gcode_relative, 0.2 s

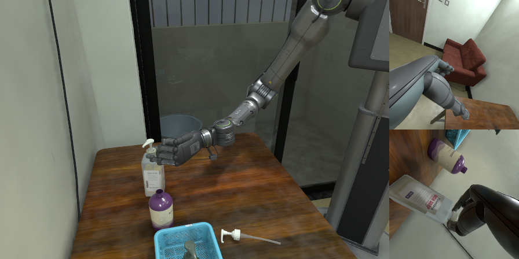R 537 -639 166, 35 -93 -9, 94 35 -1, 14, tips 18 34 147, 18 77 148, 8 54 75, -12 51 67, -26 49 60. L 644 322 328, 71 -47 -52, -51 -85 8, 114, tips 18 13 147, 25 -124 148, 5 -124 149, -15 -125 145, -33 -123 122. Camera 1051 -113 647, -72 -50 -48, -56 83 -2

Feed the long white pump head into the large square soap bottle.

T1 G91 G1 X1.1 Y-0.9 Z-2.5 A0.0 B0.0 C0.0 S0.5
